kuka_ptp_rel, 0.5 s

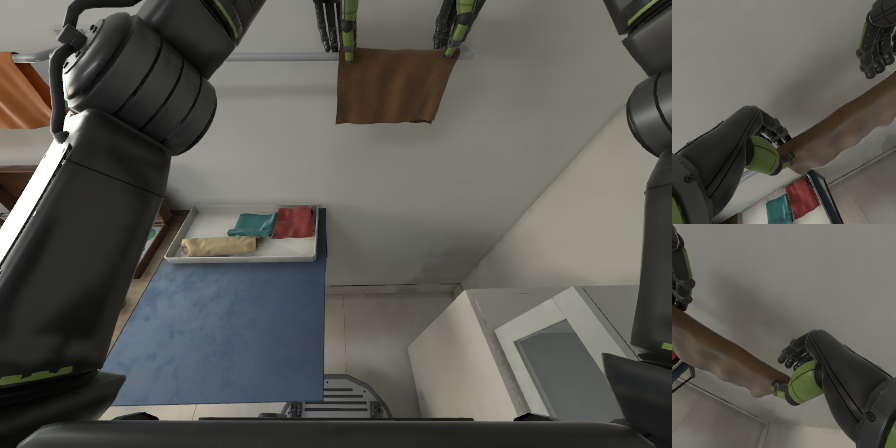R joints 117 24 -81 45 84 -83 20, 658 -214 1333, 5 7 -100, 100 6 5, 29, tips 15 25 124, 21 69 125, 4 68 125, -13 69 121, -27 72 110. L joints 113 -5 -65 33 66 -84 36, 648 -26 1327, 5 -14 -99, -100 6 -6, 14, tips 15 -32 125, 21 -62 126, 4 -59 127, -13 -57 123, -27 -56 109. Torso joints 472. Base. Head 0 49. Camera 105 -1 1437, 66 0 -75, 0 -100 0

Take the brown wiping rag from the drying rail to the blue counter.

R: PTP_REL {A1 -0.61, A2 0.68, A3 0.01, A4 1.55, A5 -0.26, A6 0.37, A7 0.84}
L: PTP_REL {A1 -0.10, A2 0.26, A3 0.01, A4 0.42, A5 -0.01, A6 -0.08, A7 0.12}
L: GRIP(0.0)
L: SET_thumb({thumb_x 0.9, thumb_y -10.5, thumb_z -4.0})
L: SET_index({index_x -0.7, index_y 9.8, index_z -1.9})
L: SET_middle({middle_x -0.3, middle_y 0.7, middle_z -0.8})
L: SET_ring({ring_x -0.3, ring_y -0.1, ring_z -0.2})
L: SET_little({little_x 0.0, little_y 1.6, little_z 0.0})
